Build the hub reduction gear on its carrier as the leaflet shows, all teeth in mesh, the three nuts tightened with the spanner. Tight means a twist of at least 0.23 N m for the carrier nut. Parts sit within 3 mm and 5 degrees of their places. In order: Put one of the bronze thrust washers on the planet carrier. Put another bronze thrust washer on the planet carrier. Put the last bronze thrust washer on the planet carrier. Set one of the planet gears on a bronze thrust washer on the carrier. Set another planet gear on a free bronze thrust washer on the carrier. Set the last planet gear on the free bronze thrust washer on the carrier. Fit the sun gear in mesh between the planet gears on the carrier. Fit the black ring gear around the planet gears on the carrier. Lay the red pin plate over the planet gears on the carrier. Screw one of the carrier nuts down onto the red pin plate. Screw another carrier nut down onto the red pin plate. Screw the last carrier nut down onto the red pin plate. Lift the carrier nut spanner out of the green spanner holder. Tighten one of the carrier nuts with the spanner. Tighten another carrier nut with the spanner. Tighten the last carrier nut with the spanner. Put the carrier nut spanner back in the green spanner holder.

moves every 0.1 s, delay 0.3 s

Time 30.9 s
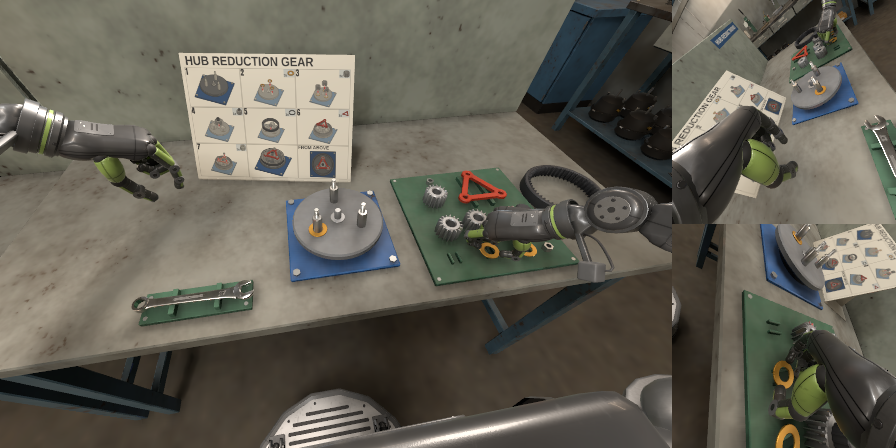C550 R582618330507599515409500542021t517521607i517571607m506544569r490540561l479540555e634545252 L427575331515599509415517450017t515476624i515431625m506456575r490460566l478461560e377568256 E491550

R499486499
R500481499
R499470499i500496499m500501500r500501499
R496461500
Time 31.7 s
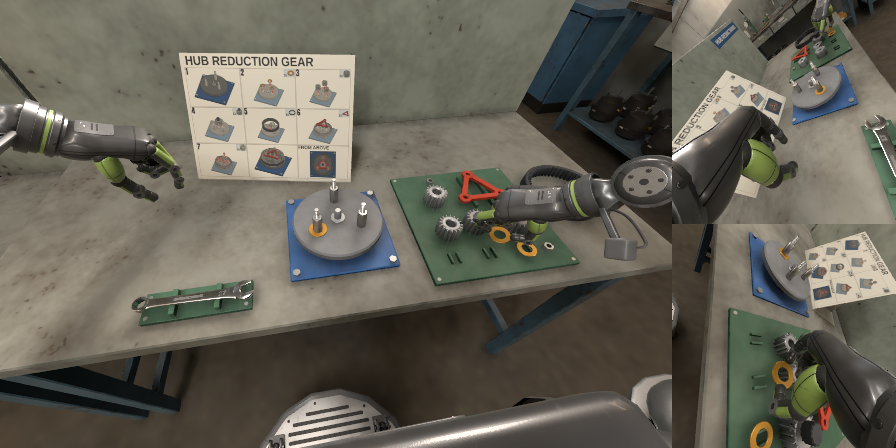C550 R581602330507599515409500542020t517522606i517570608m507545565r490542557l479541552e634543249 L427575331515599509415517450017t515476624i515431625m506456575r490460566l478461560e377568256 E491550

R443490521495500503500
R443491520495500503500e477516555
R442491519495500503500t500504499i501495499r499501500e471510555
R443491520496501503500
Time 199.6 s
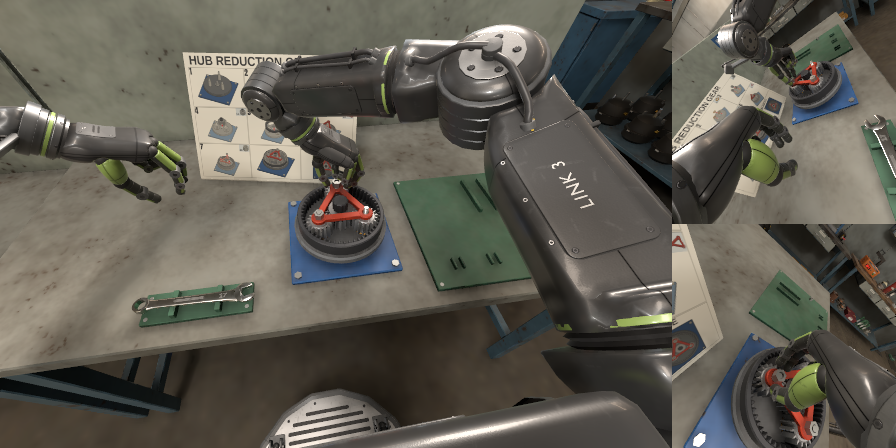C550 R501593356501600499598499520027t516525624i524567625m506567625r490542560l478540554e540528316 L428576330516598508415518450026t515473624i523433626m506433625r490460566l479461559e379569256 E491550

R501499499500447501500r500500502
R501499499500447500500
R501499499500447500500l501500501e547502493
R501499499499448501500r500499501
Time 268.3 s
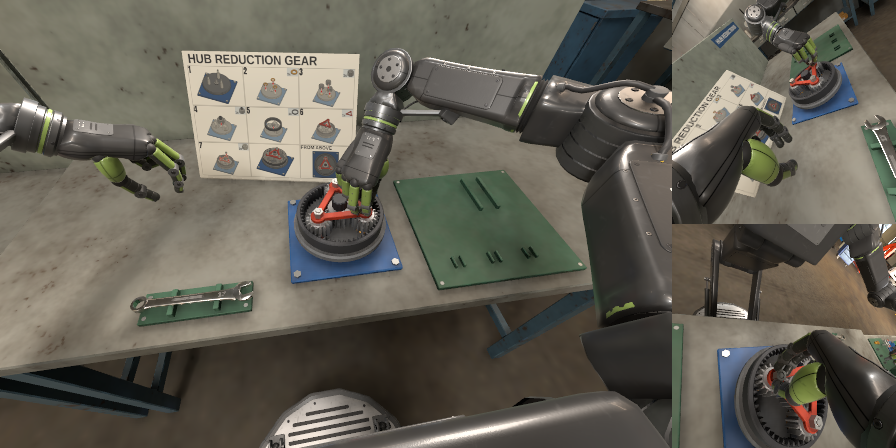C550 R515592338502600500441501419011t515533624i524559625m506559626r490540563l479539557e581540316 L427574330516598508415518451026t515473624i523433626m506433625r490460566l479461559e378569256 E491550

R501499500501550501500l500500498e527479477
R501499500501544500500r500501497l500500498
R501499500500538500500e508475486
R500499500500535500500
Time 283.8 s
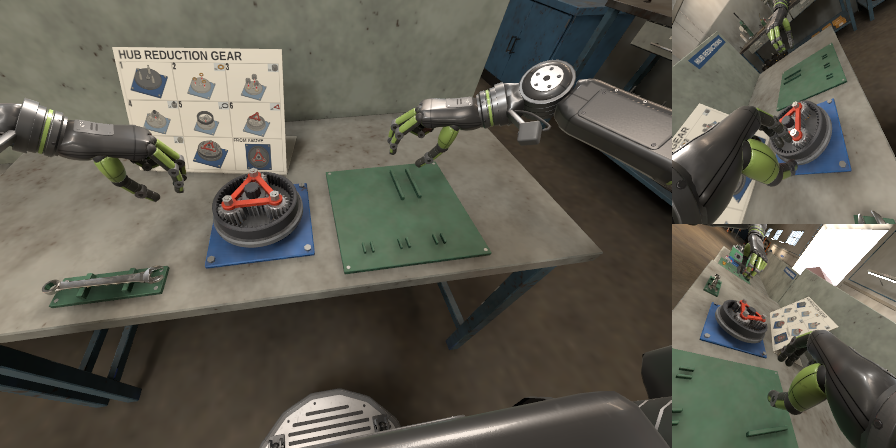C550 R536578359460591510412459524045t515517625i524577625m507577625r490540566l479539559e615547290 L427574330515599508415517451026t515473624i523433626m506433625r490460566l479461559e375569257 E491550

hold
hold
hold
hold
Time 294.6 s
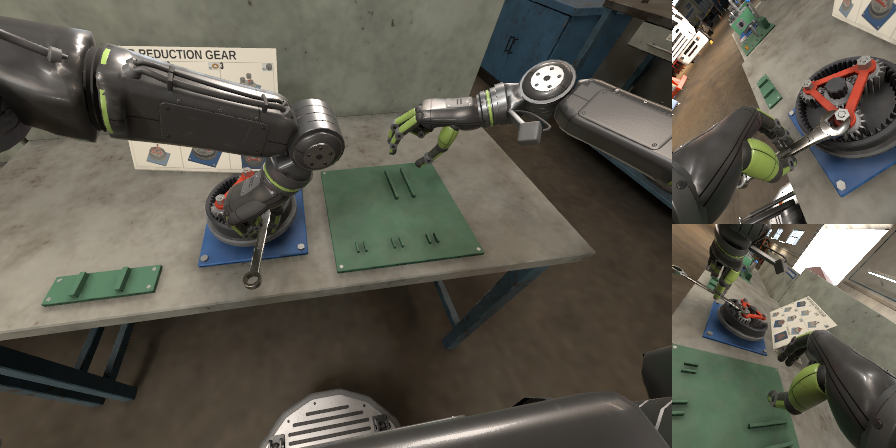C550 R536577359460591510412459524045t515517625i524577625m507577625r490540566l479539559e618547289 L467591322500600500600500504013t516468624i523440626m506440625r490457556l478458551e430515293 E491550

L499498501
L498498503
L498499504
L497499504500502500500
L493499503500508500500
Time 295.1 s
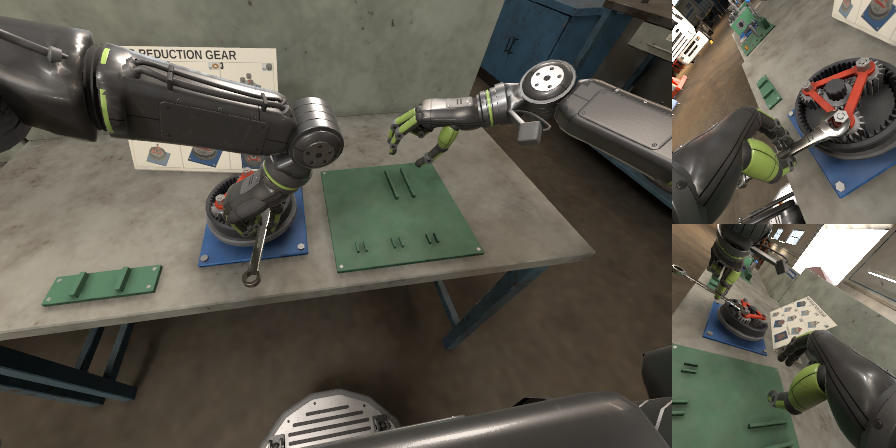C550 R536577359460591510412459524045t515517625i524577625m507577625r490540566l479539559e618547289 L467591323500600500600500504013t515468624i523440626m506440625r490457556l478458551e430515293 E491550

L489499500500513500500
L486499499500516500500
L485498500500517500500
L486498501500517500500
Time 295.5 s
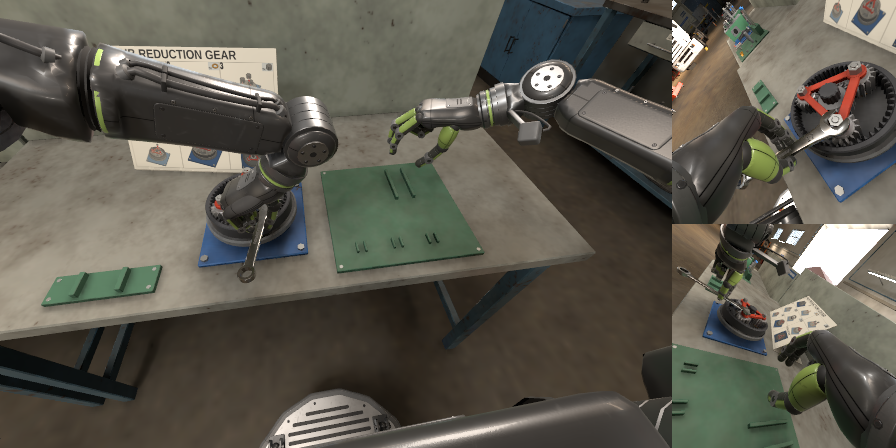C550 R536578359460591510412459524045t515517625i524577625m507577625r490540566l479539559e618547289 L465591325500600500600500497013t515468624i523440626m506440625r490457556l478458551e429515293 E491550

L487499501500517500500
L486499502500517500500
L486499503500517500500m500504499
L486499504500517500500e483497490
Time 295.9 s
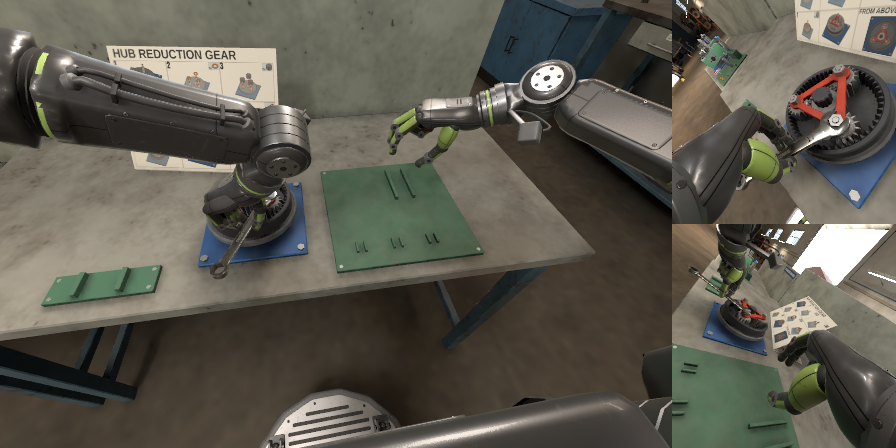C550 R536577359460591510412459524045t515517625i524577625m507577625r490540566l479539559e618547289 L460591326500600500596500472013t516469624i523441626m506440625r490457556l478458551e421514290 E491550

L486499505500517500500
L486498506500517500500
L487499506501515501500t499484496i499507498m500502499
L490499504501509501500
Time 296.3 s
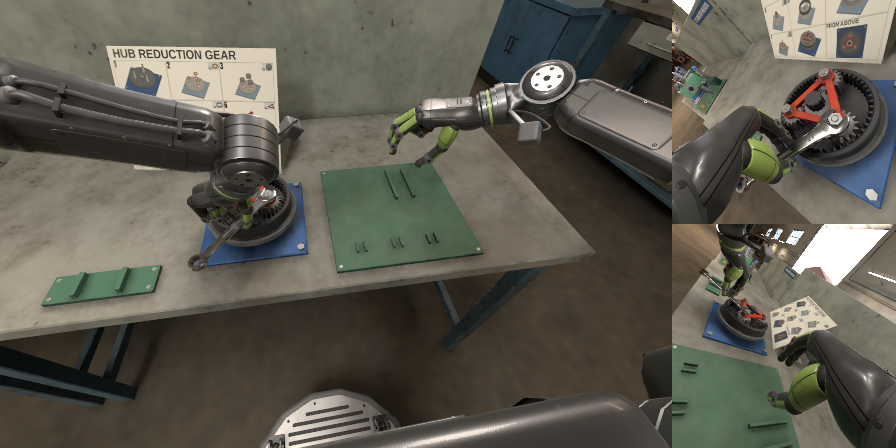C550 R536577359460591510412459524045t515517625i524577625m507577625r490540566l479539559e618547289 L455591328501600500585499448013t516469624i523441625m506441625r490457556l478458551e413513286 E491550

hold
L496498500500500500500i499505498
hold
L496499500
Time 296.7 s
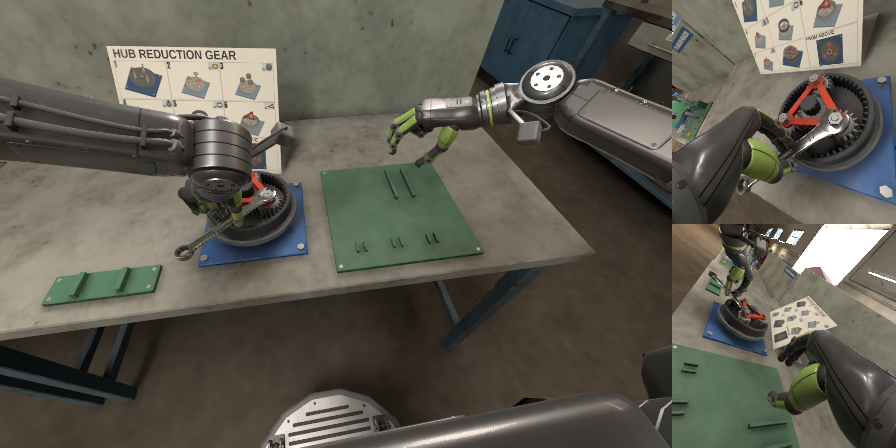C550 R536577359460591510412459524045t515517625i524577625m507577625r490540566l479539559e618547289 L452591330501600500575500433014t517470625i523442625m506442624r490457556l478458551e406514282 E491550

L497499500t498483495
L500499497500494500500
L502499494500489500500
L500499490500492500500
L496499487i499508497m499504498
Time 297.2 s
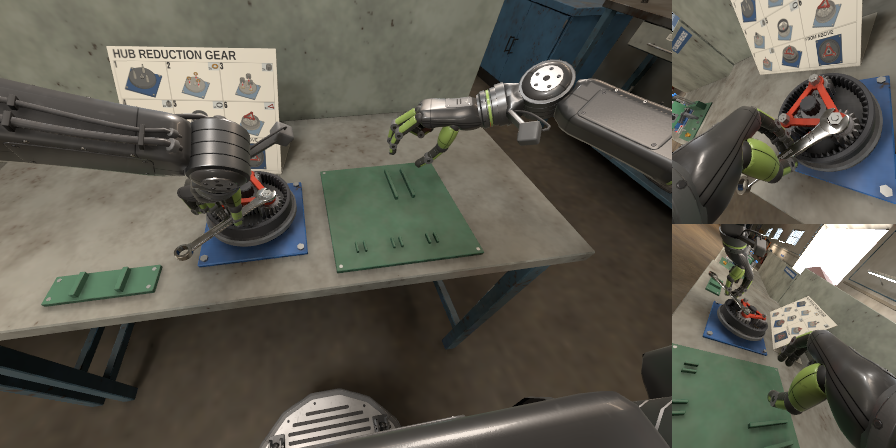C550 R536577359460591510412459524045t515517625i524577625m507577625r490540566l479539559e618547289 L452591330501600500574500433014t517470625i523441625m506442624r490457556l478458551e406514282 E491550

L494498485m499505498
L494497486
L495489491e495492492
L492481496500501500500e493489488
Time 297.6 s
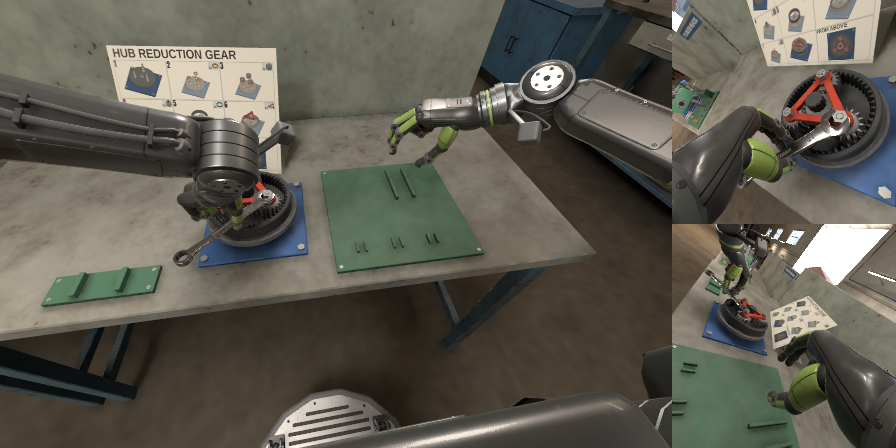C551 R536578359460591510412459524045t515517625i524577625m507577625r490540566l479539559e618547289 L452591326501600500580500441013t515468624i523440626m507439625r490457556l478458551e408513282 E491550

L477481499500505500500e478494479
L461486499499509500500e463501468
L450491498500511500500t503486495i499507498m500507497
L449496498500511500500
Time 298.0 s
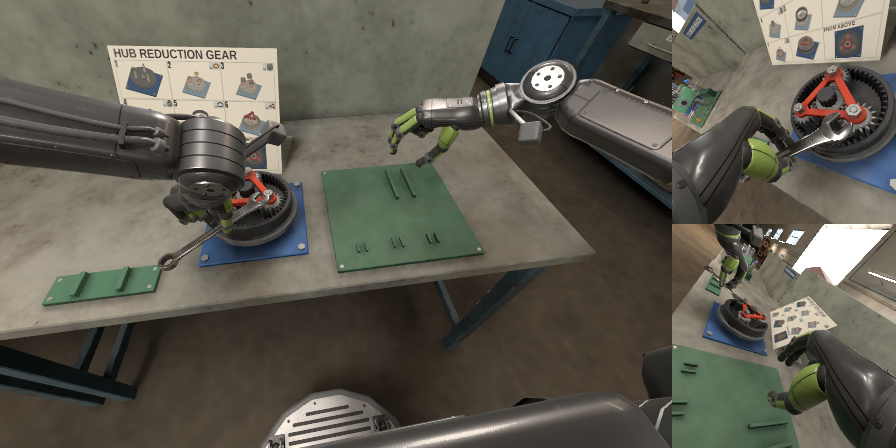C550 R536577359461591510412459524045t515517625i524577625m507577625r490540566l479539559e618547289 L450588323501600501580500440013t513468624i524440625m506439625r490457556l478458551e405510279 E491550

L458503498500509500500
L470508499500507500500
L485514500500504500500
L495516500e494517502
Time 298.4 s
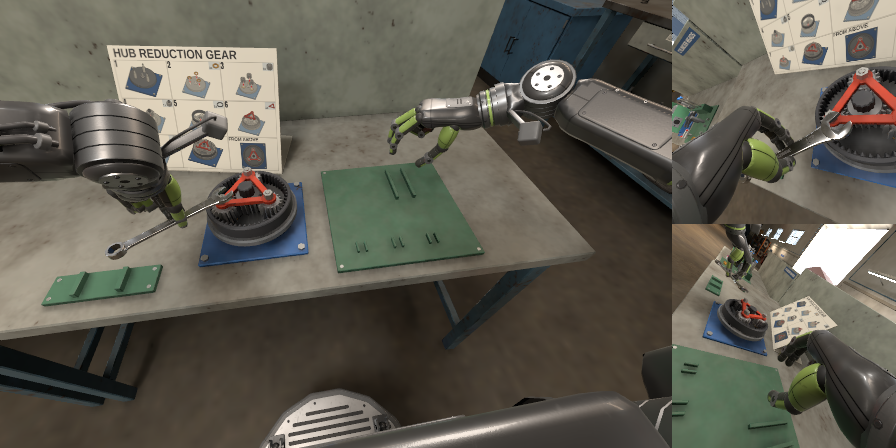C550 R536577359460591510412459524045t515517625i524577625m507577625r490540566l479539559e618547289 L433583323501600500572500430013t514468624i524440625m506439625r490457556l478458551e387514263 E491550

L500511499
hold
hold
hold
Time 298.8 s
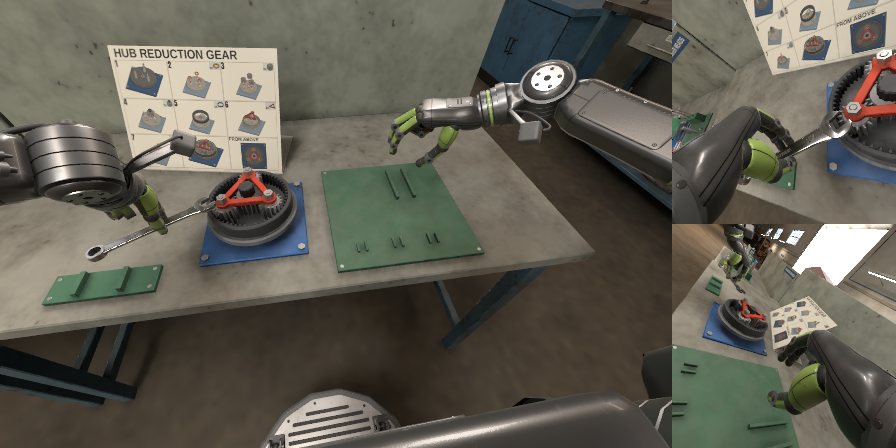C550 R536577359461591510412459524045t515517625i524577625m507577625r490540566l479539559e618547289 L423589323501600500565499424013t515468624i524440626m506439625r490457556l478458551e381521257 E491550

hold
hold
hold
hold
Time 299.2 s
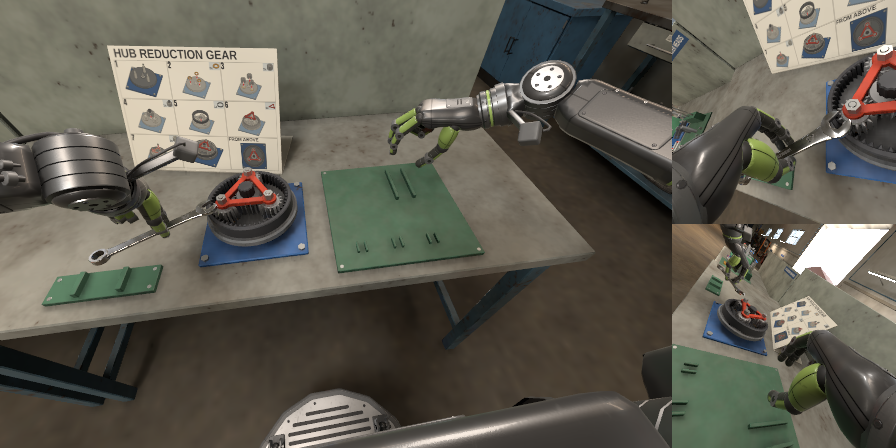C550 R536577359461591510412459524045t515517625i524577625m507577625r490540566l479539559e618547289 L423590323501600500566499425013t515468624i524440626m506439625r490457556l478458551e380522257 E491550

hold
L503501502501497500500
L506504505501494501500
L505503506500495501500
L503500504
L502499503
L502498502
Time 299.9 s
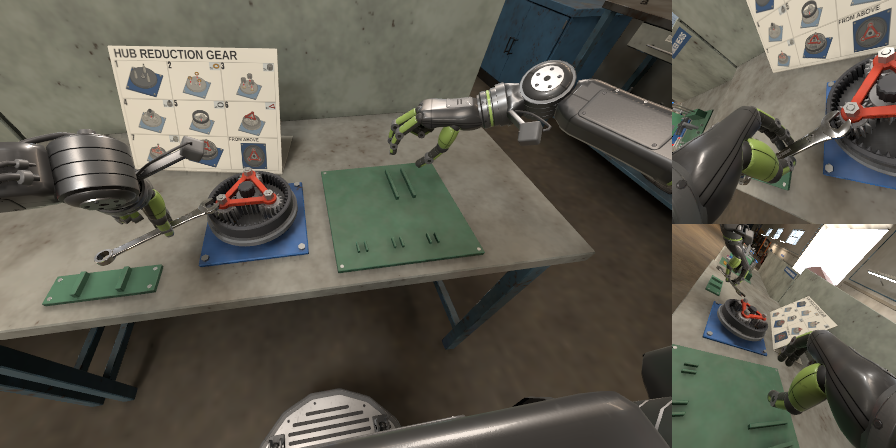C550 R536577359461591510412459524045t515517625i524577625m507577625r490540566l479539559e618547289 L424591324500600501569500428013t515468624i524440626m506439625r490457556l478458551e382522261 E491550

L503498503t504486496
L503499503
L503499502
hold
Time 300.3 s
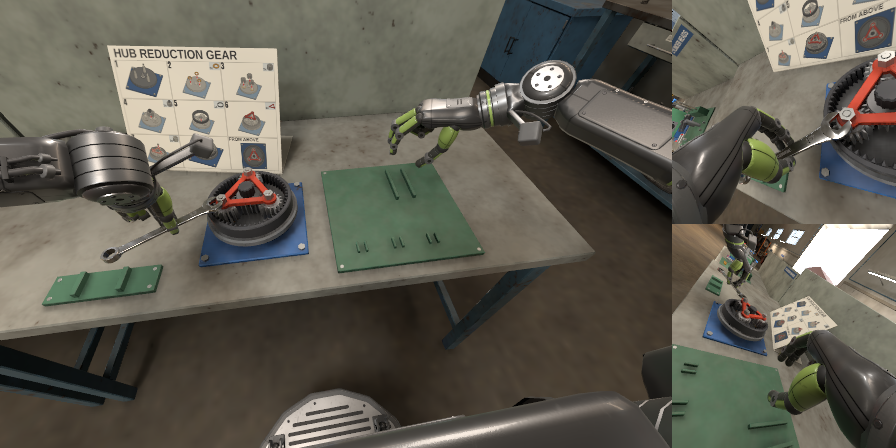C550 R536577359461591510412459524045t515517625i524577625m507577625r490540566l479539559e618547289 L425592326500600500570500429013t514468624i524440626m506439625r490457556l478458551e384522263 E491550

hold
L499498499
hold
L501499501
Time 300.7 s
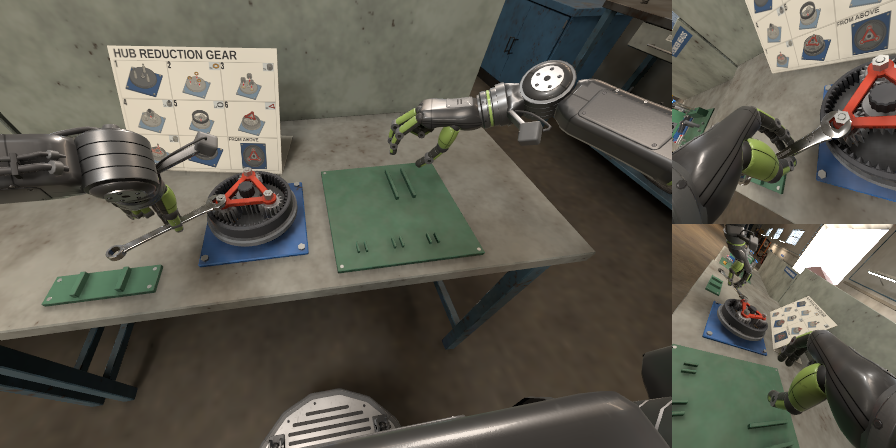C550 R536577359461591510412459524045t515517625i524577625m507577625r490540566l479539559e618547289 L426592327500600500570500429013t516468624i524440626m506439625r490457556l478458551e385522265 E491550

L503499503
L503499503
L502499503500501499500
L498499506500507500500
L494499509501514500500
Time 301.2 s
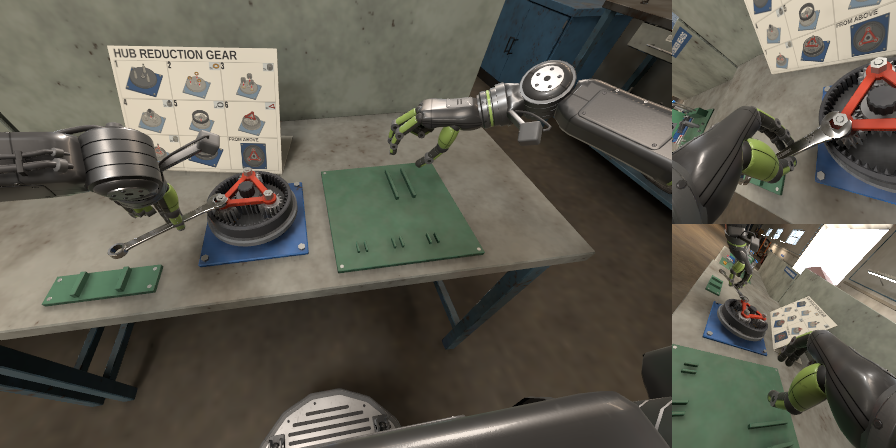C550 R536577359461591510412459524045t515517625i524577625m507577625r490540566l479539559e618547289 L426592328500600500570500429013t516468624i524440625m506439625r490457556l478458551e385521265 E491550

L492499510501517500500
L493498510500518500500
L493499511500517500500e492503489
L494499512501517500500
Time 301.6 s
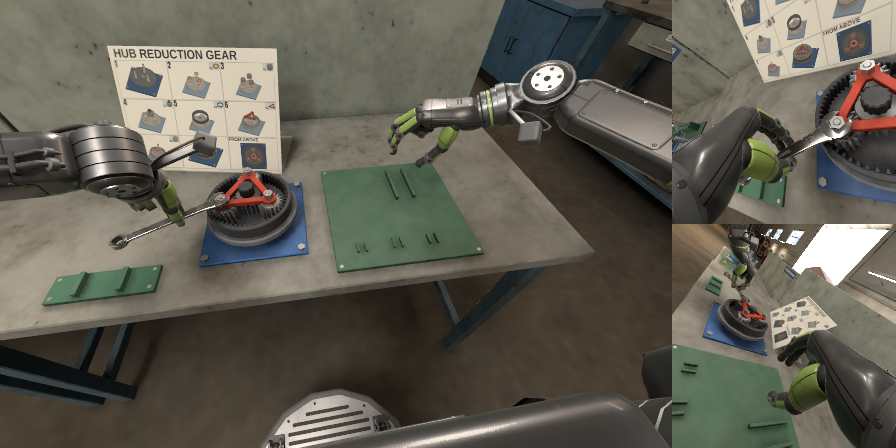C550 R536577359461591510412459524045t515517625i524577625m507577625r490540566l479539559e618547289 L425592331500600501559500419013t515468624i524441625m506439625r490457556l478458551e384523264 E491550

L495499512501517500500
L496499512500517500500
L497499513500518500500
L497499513500518499500
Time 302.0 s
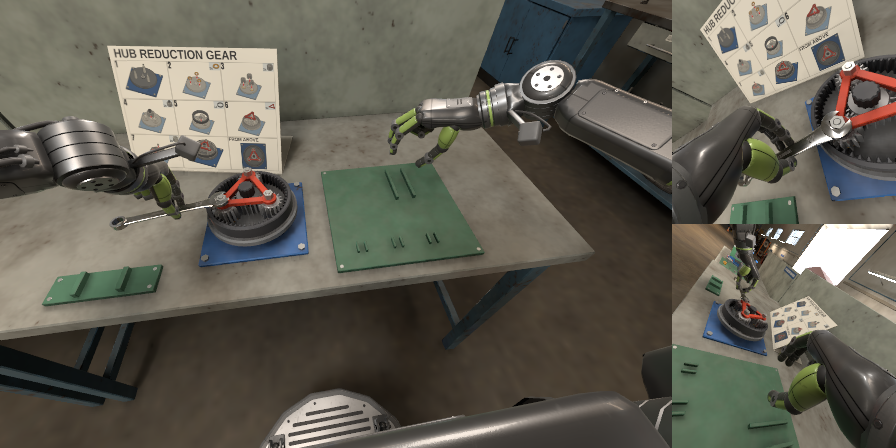C550 R536577359461591510412459524045t515517625i524577625m507577625r490540566l479539559e618547289 L423592336500600501536501407013t516469624i524441625m506440625r490457556l478458551e380525259 E491550

L498499513500517499500t502484495m500504498
L499498513501516500500e501500502
L500498509501510500500
Lt501483495i499505499m500502500
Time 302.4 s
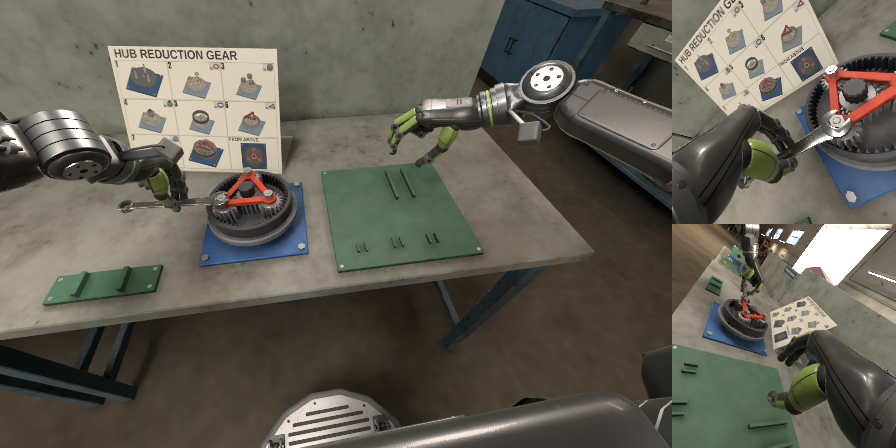C550 R536577359461591510412459524045t515517625i524577625m507577625r490540566l479539559e618547290 L422592341501600500513500401013t516470625i524442625m506441624r490457556l478458551e378527258 E491550

Li499504499
hold
Lm499502499
L499499497501495500500
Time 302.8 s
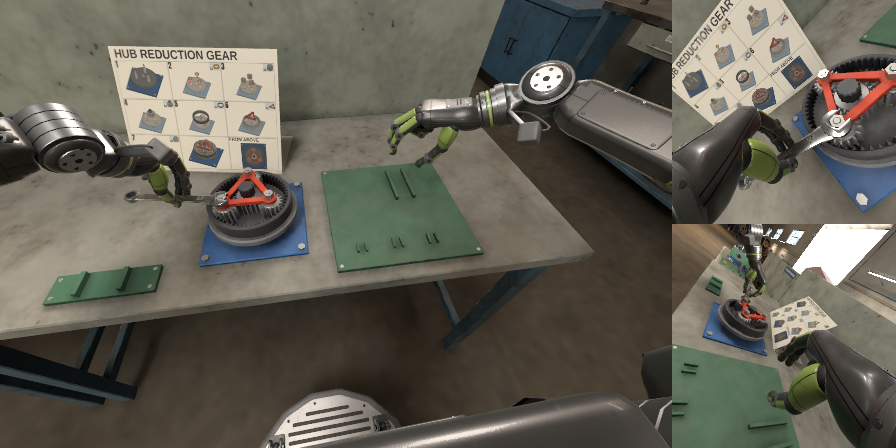C550 R536578359461591510412459524045t515517625i524577625m507577625r490540566l479539559e618547290 L422592345501600500498501400014t516470625i524442625m507441625r490457556l478458551e379527258 E491550

L498499494501491500500t500483495
L494499494500493500500t500482494i499505498
L490499495t501483495m500505498
L486499495t501484495
L485498495
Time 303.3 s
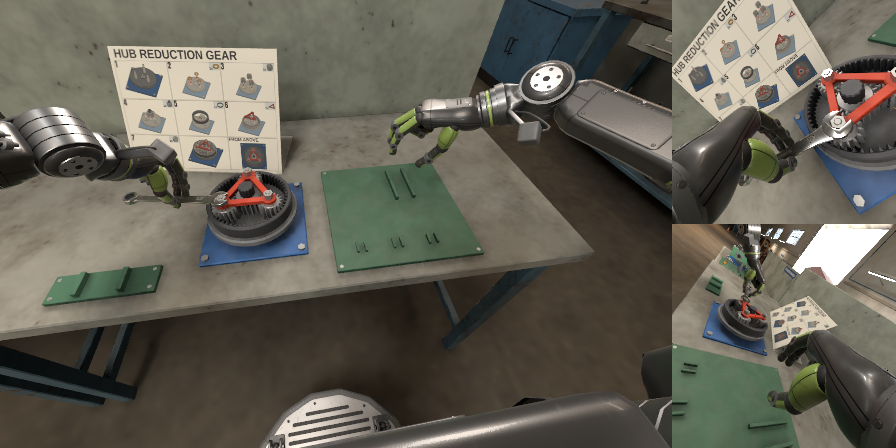C550 R536578359461591510412459524045t515517625i524577625m507577625r490540566l479539559e618547289 L421592343501600502505501400013t516469624i524441626m506440625r490457556l478458551e378527257 E491550

L489491496
L496484498500498500500
L505480506500493500500
L513480514499488500500
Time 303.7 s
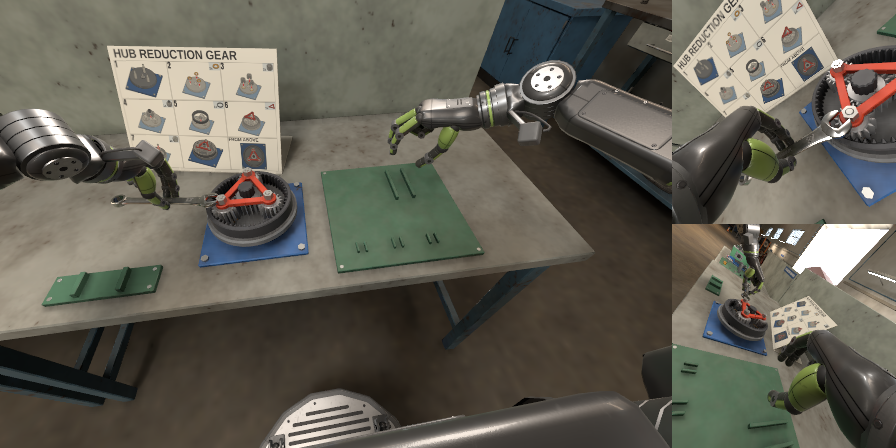C550 R536578359461591510412459524045t515517625i524577625m507577625r490540566l479539559e618547289 L416591342501600501506501400013t515468624i524440626m506439625r490457556l478458551e377529254 E491550

L520485521500483500500e524481532
L522494524500481500500e529483536
L517504519500484500500
L511510512500489500500
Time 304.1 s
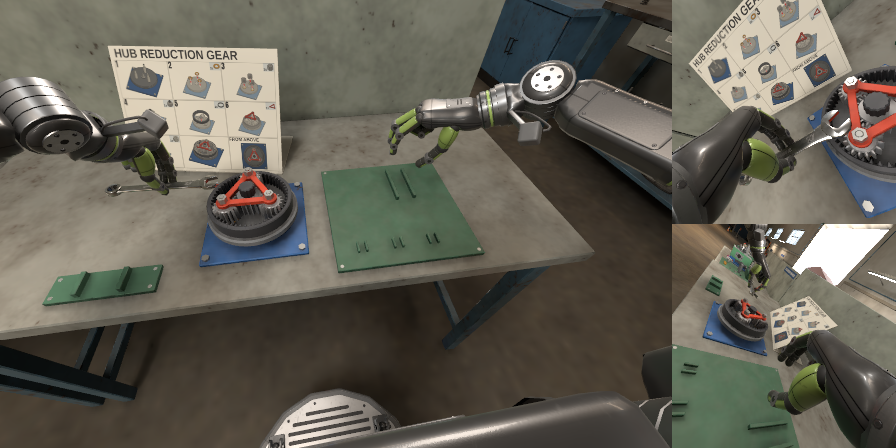C550 R536577359461591510412459524045t515517625i524577625m507577625r490540566l479539559e619547289 L419584346501600501519501402013t515468624i524440626m506439625r490457556l478458551e379525257 E491550

L505514505
L501516500
L499510498
L499503499501500500500
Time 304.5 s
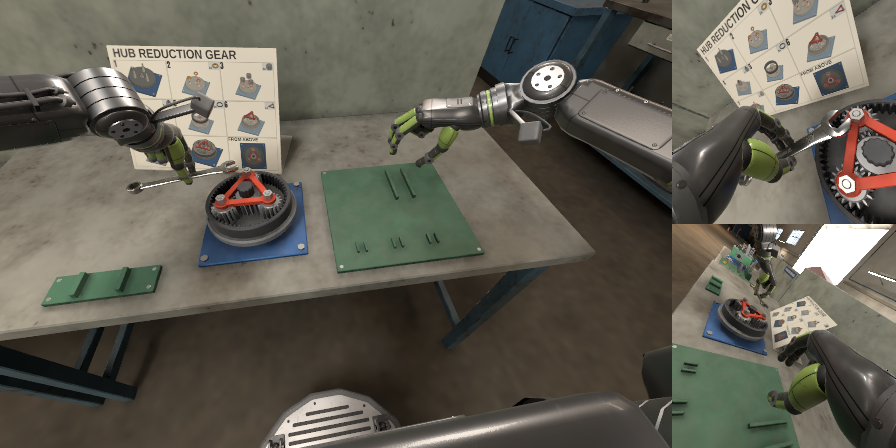C550 R536578359461591510412459524045t515517625i524577625m507577625r490540566l479539559e618547289 L425586353501600500538500408013t515468624i524440626m506439625r490457556l478458551e389521269 E491550

hold
hold
L502500500499502500500
L503501501499504500500
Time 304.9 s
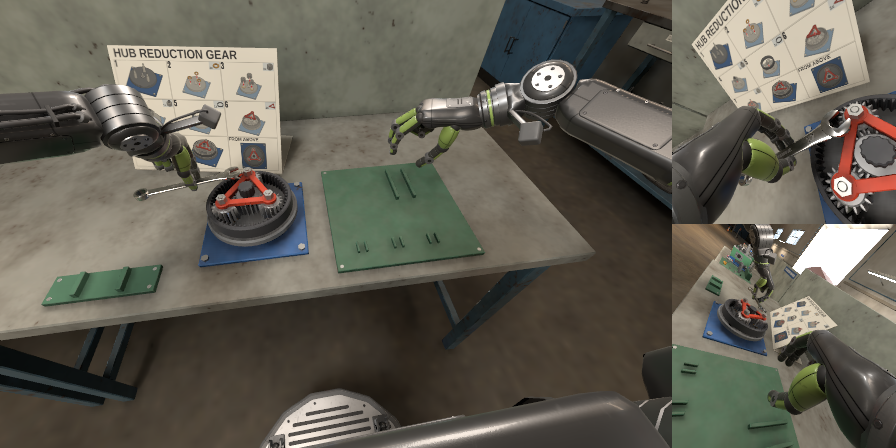C550 R536577359461591510412459524045t515517625i524577625m507577625r490540566l479539559e618547289 L425590354501600501539501408013t515468624i524440626m506439625r490457556l478458551e389523271 E491550

L504501502
L504500502500501499500
L504498502
L504498502
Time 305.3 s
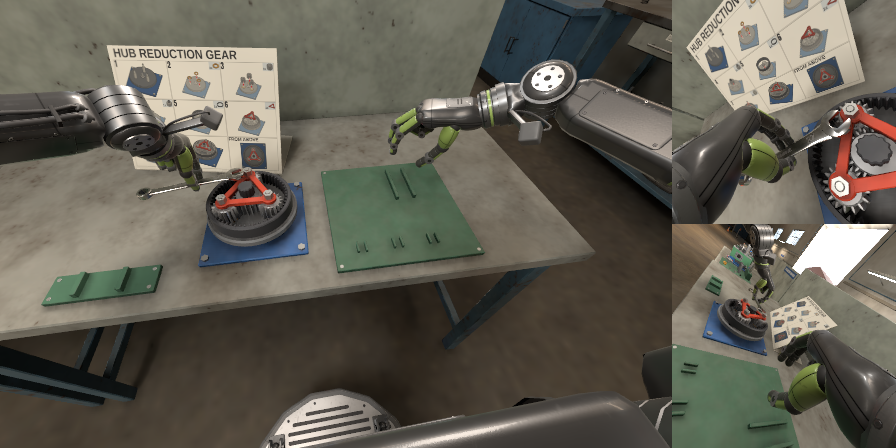C550 R536577359461591510412459524045t515517625i524577625m507577625r490540566l479539559e618547289 L426591354501600500536500407013t515468624i524440626m506439625r490457556l478458551e389523272 E491550

L504498502
L504498501
L503498500
hold
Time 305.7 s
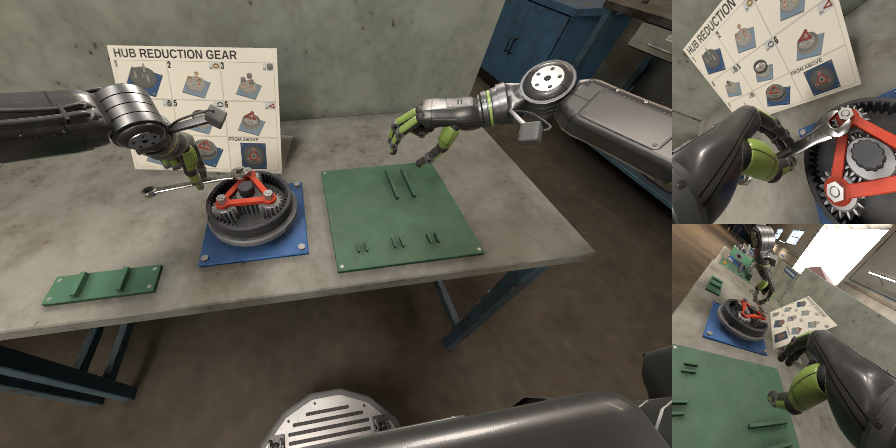C550 R536577359461591510412459524045t515517625i524577625m507577625r490540566l479539559e618547289 L428591356502600500536499407013t515468624i524440626m506439625r490457556l478458551e391524273 E491550

hold
hold
L501499500
L503499501
L505499502
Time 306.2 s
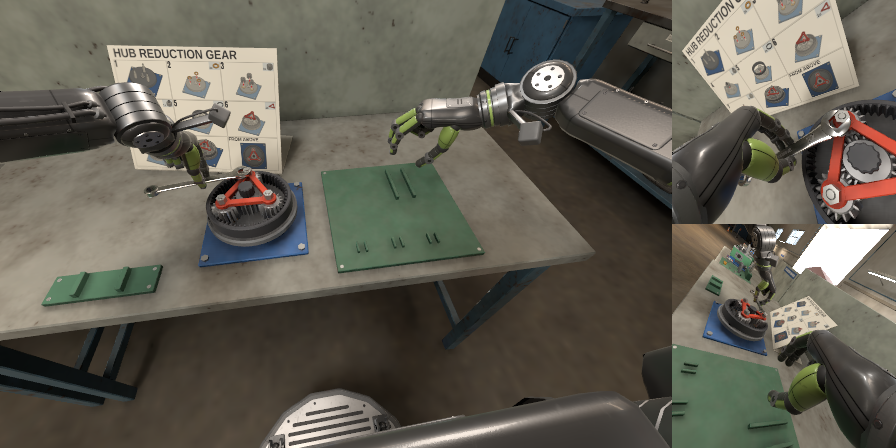C550 R536577359461591510412459524045t515517625i524577625m507577625r490540566l479539559e618547289 L429591356502600500535499406013t515468624i524440626m506439625r490457556l478458551e391524274 E491550

L505498503500501500500e506497505
L502498507500508500500e503498502
L498498511501515500500
L497499512500518500500
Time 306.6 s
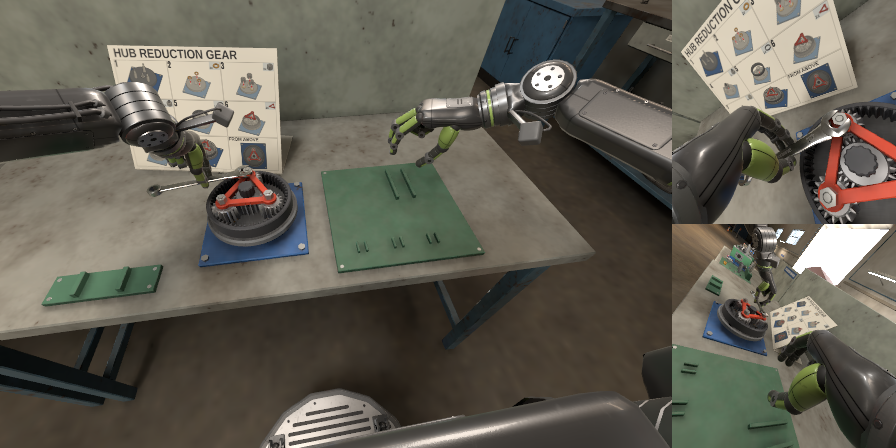C550 R536577359461591510412459524045t515517625i524577625m507577625r490540566l479539559e618547289 L431592357502600500535499406013t515468624i524440626m506439625r490457556l478458551e392524275 E491550

L498499512500518500500
L499499513501518500500
L500498513501518500500
L501498513500518500500
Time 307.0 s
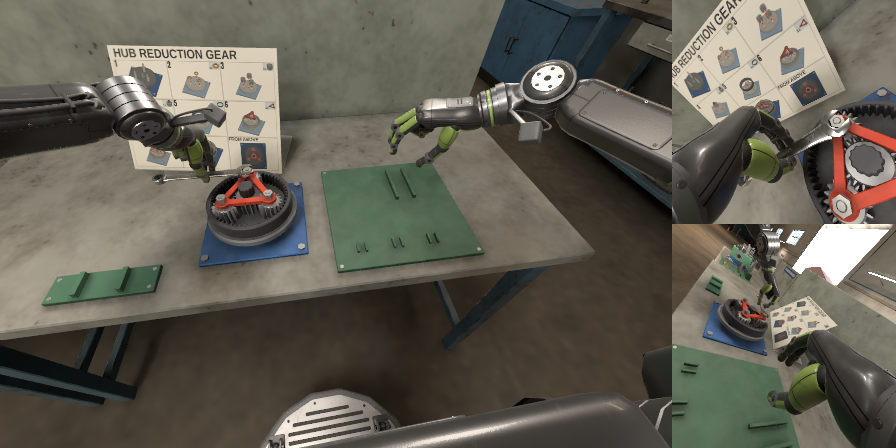C550 R536577359461591510412459524045t515517625i524577625m507577625r490540566l479539559e618547289 L430591361501600500518499402013t515468624i524440626m506439625r490457556l478458551e392525275 E491550

L502498513501518500500
L503499513501518500500
L504499513501518500500
L505499513501518500500
